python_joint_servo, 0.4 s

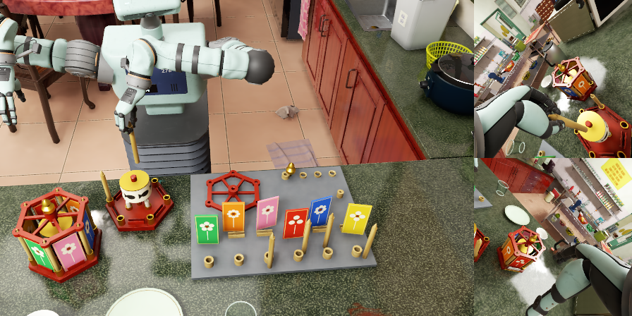R joints 146 117 -93 129 -113 104 -170, 387 -340 354, 0 0 -100, 100 0 0, 81, tips 13 -10 103, 18 89 104, 3 90 105. L joints 119 44 -65 111 116 -98 95, 425 -51 309, -6 2 -100, -84 54 6, 7, tips 13 -29 104, 19 -49 103, 4 -48 101. Torso joints 175. Base. Camera 1349 159 1036, -73 6 -68, 8 100 0
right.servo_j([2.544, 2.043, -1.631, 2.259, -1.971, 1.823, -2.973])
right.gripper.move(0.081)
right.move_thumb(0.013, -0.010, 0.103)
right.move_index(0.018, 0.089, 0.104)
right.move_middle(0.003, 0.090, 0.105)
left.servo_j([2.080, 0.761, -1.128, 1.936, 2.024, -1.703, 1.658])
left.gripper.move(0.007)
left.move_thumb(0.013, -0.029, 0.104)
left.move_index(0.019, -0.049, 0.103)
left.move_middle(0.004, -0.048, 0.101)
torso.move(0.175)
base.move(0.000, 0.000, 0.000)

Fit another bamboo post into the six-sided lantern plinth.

right.servo_j([2.544, 2.040, -1.632, 2.259, -1.971, 1.822, -2.971])
left.servo_j([2.102, 0.587, -1.240, 2.029, 1.871, -1.642, 1.919])
left.gripper.move(0.000)
left.move_thumb(0.013, -0.039, 0.101)
left.move_index(0.018, -0.045, 0.101)
left.move_middle(0.004, -0.044, 0.098)
